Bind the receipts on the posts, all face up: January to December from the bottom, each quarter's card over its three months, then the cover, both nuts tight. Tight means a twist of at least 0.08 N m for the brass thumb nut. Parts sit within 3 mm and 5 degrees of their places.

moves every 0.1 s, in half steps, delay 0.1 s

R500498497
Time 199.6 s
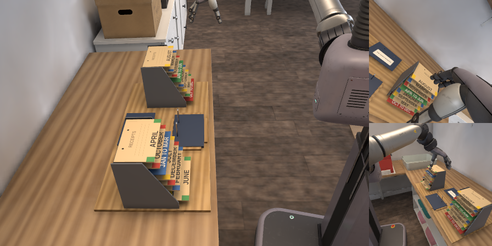C540 R513602510500600500403500525080t513490603i518589604m503590605r489590602e605577527

B495499505
B482495518
B468490532
B460487540
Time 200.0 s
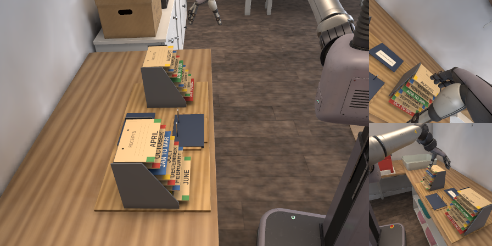C540 R513602508501600500403501523080t513490603i518589604m503590605r489590602e606577527

B462488537
B475493525
hold
hold
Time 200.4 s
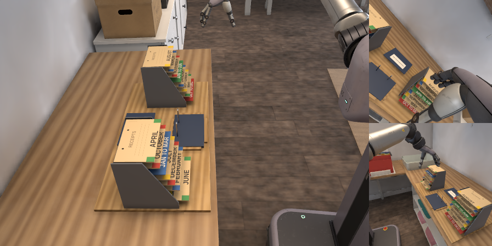C540 R523601499499600500401499514080t513490603i518589604m503590605r489590602e610577526

hold
hold
hold
hold
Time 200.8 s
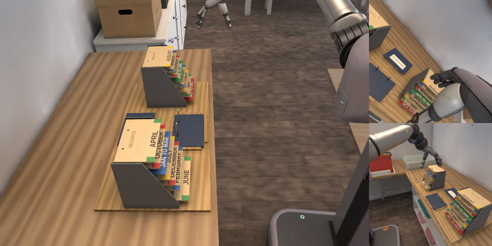C540 R520602498500600500401500513080t513490603i518589604m503590605r489590602e610577526

hold
hold
hold
Rr500495501
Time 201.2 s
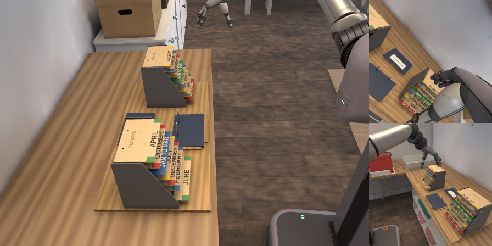C540 R521602498500600500401500513080t513490603i518589604m503590605r489590602e610577526

Ri501500500m501500500r500472498
Ri502500500m502500500r501448478
Rr502454460
Rr500476459
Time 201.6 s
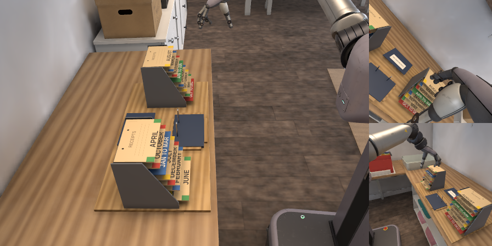C540 R521602498500600500401500513080t513490603i519589604m505590605r491546591e610577526

Rr501494478
Rr501499493
Rr501500496
hold
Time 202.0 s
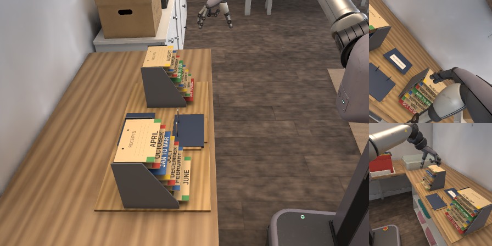C540 R521602498500600500401500513080t513489603i520589604m505590605r492533559e610577526

R500502493496500499500
R501506481491498499500r500500499
R502514467482498494500
R501520451473498493500
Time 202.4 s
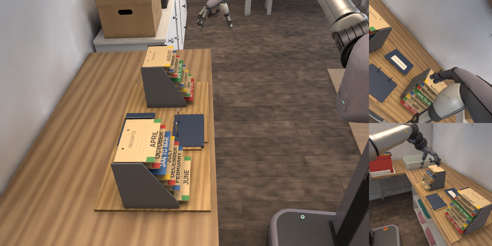C540 R521602497501600497401501513080t513489603i520589604m505590605r492534556e610577526

R502526435463498490500
R504528419452498485500
R506530406441498482500
R510526394432502478500
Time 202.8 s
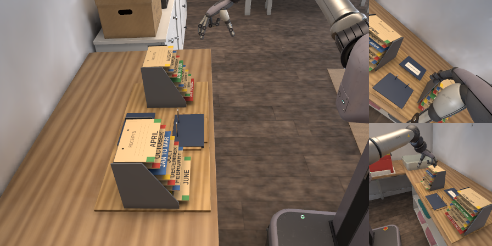C540 R522606486507597477401510511080t513489603i520589604m505590605r492534556e608578526

R511520385424506472500e481508499
R513512379416512466500e480508498
R512502378409518459500e477510498
R508492380402524451500e476516500
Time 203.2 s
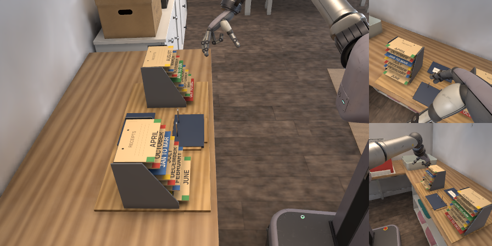C540 R524609467519577440404529506080t513489603i520589604m505590605r492534556e605579526

R501480390396530442500e473520500
R491472400394538436500e473522500
R476468416392544427500e473524500
R461468435394552418500e473526500
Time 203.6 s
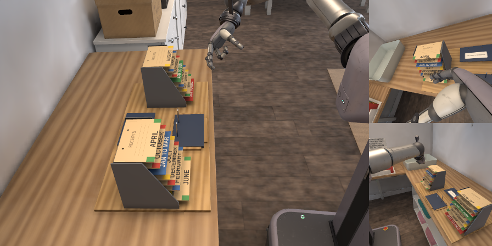C540 R524605449523526406419558496080t513489603i520589604m505590605r492534556e601581526

R443472456394558414500e471530499
R424478479399564415500e474528498
R406488504407574421500e477524498
R391500528421586428500e478518496
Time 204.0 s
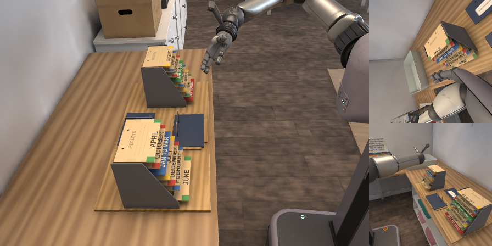C540 R516599442496473404445581479080t513489603i520589604m505590605r492534556e597585525

R389516548441592438500e477512494
R400532561465594443500e479508492
R419554568485590442500e480502490
R445572566497582439500e480502490
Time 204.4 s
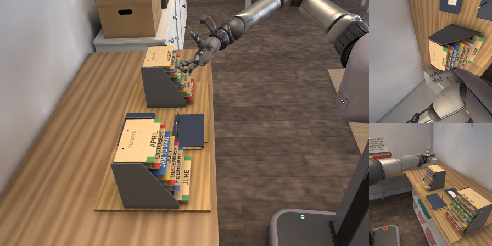C540 R495600450436454438465589470080t513489603i520589604m505590605r492534556e593588524

R473586562506572433500e480502490
R496596556511564429500e478502489
R519604548517554426500e477504488
R538604540519546422500e474500484
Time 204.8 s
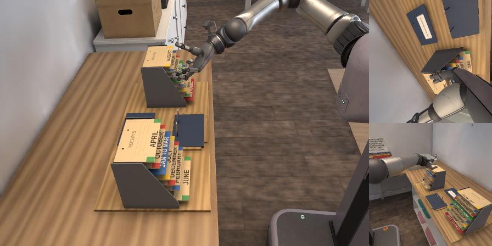C540 R489615461406484469489598482080t513489603i520589604m505590605r492534556e590588523

R551598535521536424500e476502485
R559586528519530425500e474502484
R565576522519524430500e477508488
R567564514515518435500e477510488
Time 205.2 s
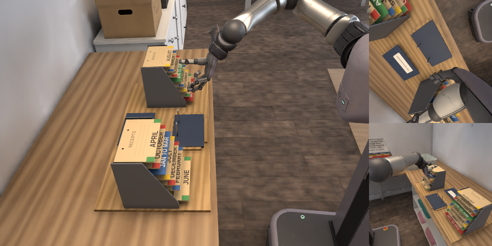C540 R495630467403521488522597491080t513489603i520589604m505590605r492534556e586589521

R565552510513512441500e479508488
R560538506513508448500e481508489
R552528503510506455500
R544520500509504464500
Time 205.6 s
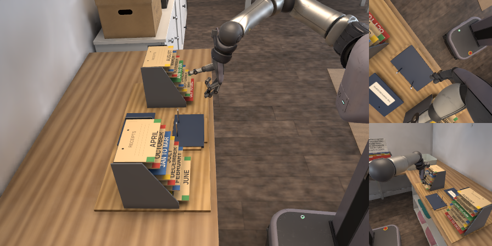C540 R506641470417555499555583496080t513489603i520589604m505590605r492534556e583590519

R533514499506502475500
R521506498503500485500
hold
hold
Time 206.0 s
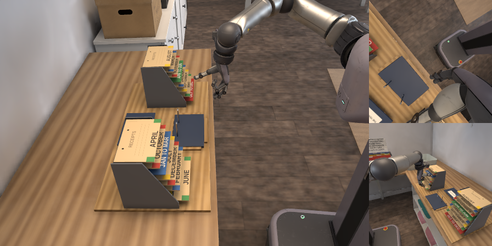C540 R512644470425566502566575498080t513489603i520589604m505590605r492534556e581590518

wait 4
R502498497
hold
hold
hold
R502516501501502508500t500505501i500492501m500495500
R502534504502502518500t500512501i500485501m500488500
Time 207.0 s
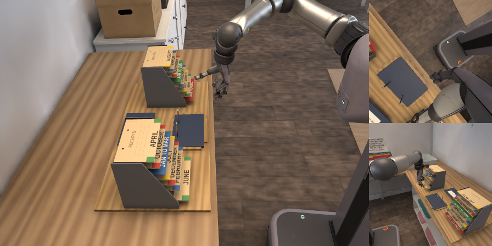C540 R512644470425567502566575498080t513490603i520588604m505589605r492534556e581590518

R503558510502502531500t500512501i500487500m500488500
R505570511502500541500t500512500i500489500m500488500
R503580512502500548500t500512500i500488500m500488500e531550529
R503584512503500551500t500512500i500488500m500488500e531560529
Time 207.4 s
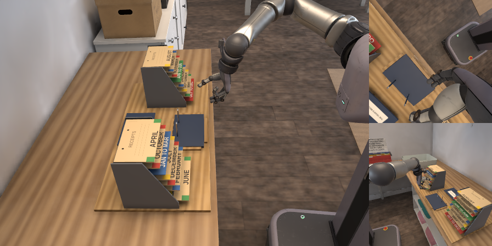C540 R512652472415553504553585498056t513504605i520571605m505574605r492534556e584593520

R505584511502500548500t500512500i500488500m500488500
R505578511502500546500t500511500i500488500m500488500
R504568508501500540500t500510500i500490500m500488500
R503554507501500533500t500510500i500494500m500495500
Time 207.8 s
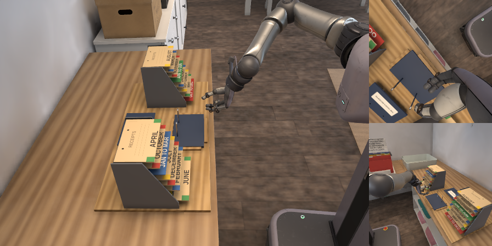C540 R512665474405530504529596499026t513519605i520556606m505559606r492534556e588602524

R503536502501498523500t500504500i500497500m500494500
Rt500504500
Rt500503499i500497499m500498499
R501500498502500501500t501511497i499494498m500495498r500500498
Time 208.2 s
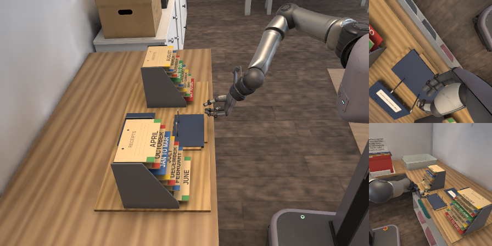C540 R512670475402518504518598499013t513525605i520551606m505552606r492534556e589608525

Rt500502500i501500500m500499500r500500499
Ri500502501
Rr500500501
R500498503500502497500i500501500
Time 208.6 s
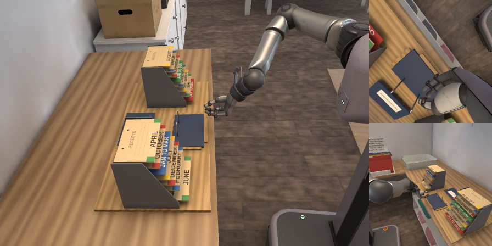C540 R512670475402517504517598499008t513529604i520550605m505550605r492534555e589609525

R500496510499504494500
R501492523498508489500
R500488537500514483500
R500488559498518479500
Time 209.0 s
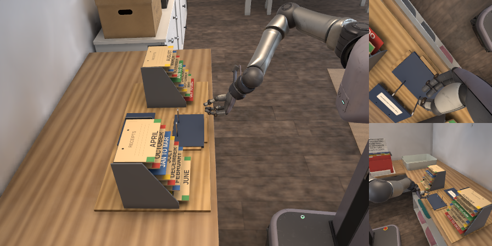C540 R512670477402521506521598498009t513528605i520551605m505550605r492534555e589608526

R498492588498520479500
R497496614497518480500
R495502630498516486500
R493506636499512492500
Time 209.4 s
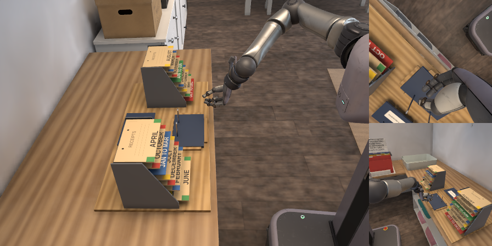C540 R512669492407532516532595495009t513528605i520551605m505550605r492534555e594605528

R492510635500510497500
R488510637500504497500
R483512636499498494500
R476512636500490490500
